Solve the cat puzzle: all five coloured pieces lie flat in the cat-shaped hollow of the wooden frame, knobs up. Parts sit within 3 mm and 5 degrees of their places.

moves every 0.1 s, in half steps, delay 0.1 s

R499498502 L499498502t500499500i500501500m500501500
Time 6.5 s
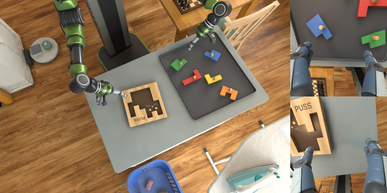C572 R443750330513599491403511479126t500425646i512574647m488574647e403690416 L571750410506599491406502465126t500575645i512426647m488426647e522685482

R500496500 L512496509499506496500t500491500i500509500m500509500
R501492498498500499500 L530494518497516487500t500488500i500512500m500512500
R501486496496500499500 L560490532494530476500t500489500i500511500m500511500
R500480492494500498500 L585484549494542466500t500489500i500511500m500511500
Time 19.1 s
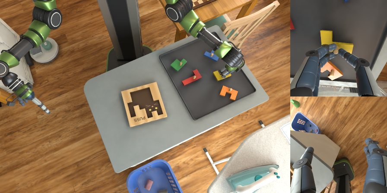C572 R353729315497594467407510536126t500425646i512574647m488574647e373690418 L606766370493600498594507533002t500507644i512486648m488488647e531688423

L499450502t500493497m500505498
L499444502
L499448504
L499460504
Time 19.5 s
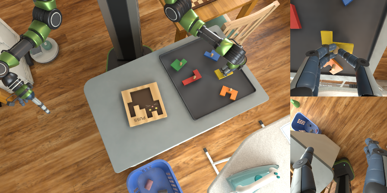C572 R353729315497594467407510536126t500425646i512574647m488574647e373690418 L606758370493600498594507533002t500506644i512486648m488488647e530689424

hold
hold
hold
hold
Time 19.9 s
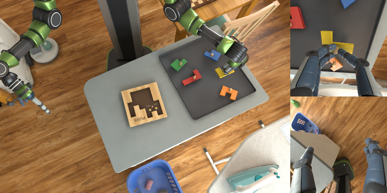C572 R353729315497594467407510536126t500425646i512574647m488574647e373690418 L606755370493600498594507533002t500506644i512486648m488488647e530689424

L475490493499506496500
L449484483496512491500
L409478470489522481500
L380472461482530473500
L354474456474538464500
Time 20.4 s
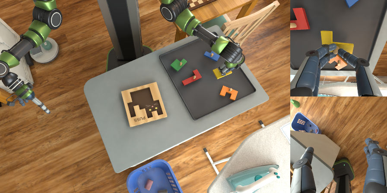C572 R353729315497594467407510536126t500425646i512574647m488574647e373690418 L597753366499600495597502525002t500506644i512486648m488488647e519694430

L339474450469544461500
L332480448468550465500
L328482445469552469500
L329488443475556477500
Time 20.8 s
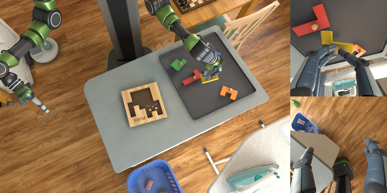C572 R353729315497594467407510536126t500425646i512574647m488574647e373690418 L572749357517596478599483502002t500506644i512486648m488488647e502699447

L329490441481558485500
L330494440490558491500
L328496437495558495500
L328498437497560495500
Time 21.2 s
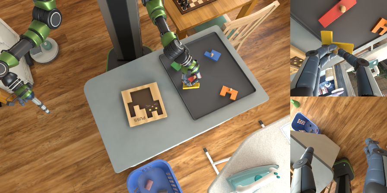C572 R353729315497594467407510536126t500425646i512574647m488574647e373690418 L544747347517592463593473474002t500506644i512486648m488488647e499699456

L328500439499562496500
L328502439499562496500
L330504440503562495500
L330508438512562495500
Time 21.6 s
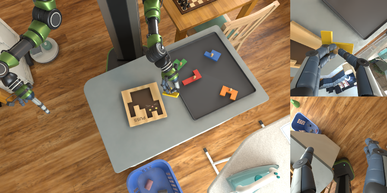C572 R353729315497594467407510536126t500425646i512574647m488574647e373690418 L516747336507591459577469445002t500506644i512486648m488488647e500699455

L333510436526564494500
L337514435543564493500
L343516437556562490500
L362520444563556487500
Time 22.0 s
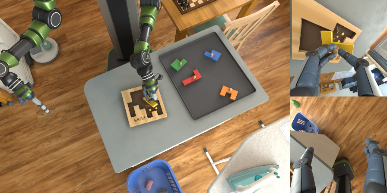C572 R353729315497594467407510536126t500425646i512574647m488574647e373690418 L489750326499597474552478417002t500506644i512486648m488488647e496698437

L384522452561550487500
L414522465550540490500
L441522479536532495500
L467520491521520497500
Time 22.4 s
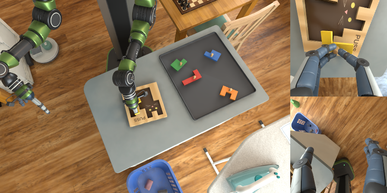C572 R353729315497594467407510536126t500425646i512574647m488574647e373690418 L471754319503600506527505404002t500506644i512486648m488488647e488690414

L486520498
hold
hold
hold
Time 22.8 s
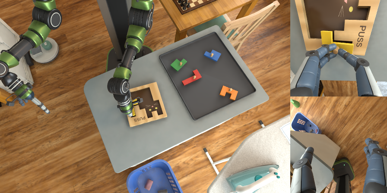C572 R353729315497594467407510536126t500425646i512574647m488574647e373690418 L468757318505599513521511403002t500506644i512486648m488488647e487688410

L502500501
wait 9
L503498503
hold
hold
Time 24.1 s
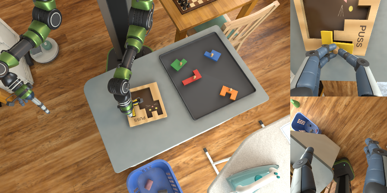C572 R353729315498594467407510536126t500425646i512574647m488574647e373690418 L468758318505599513521511403002t500506644i512486648m488488647e487688410

hold
L504508501
L504516501502500501500
L504518501
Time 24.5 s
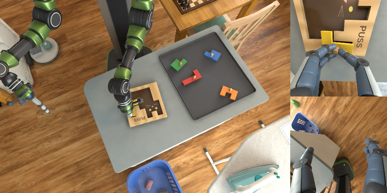C572 R353729315498594467407510536126t500425646i512574647m488574647e373690418 L468759318505599513521512403002t500506644i512486648m488488647e487688410

L501516502
L501510504
hold
L501504504501500504500
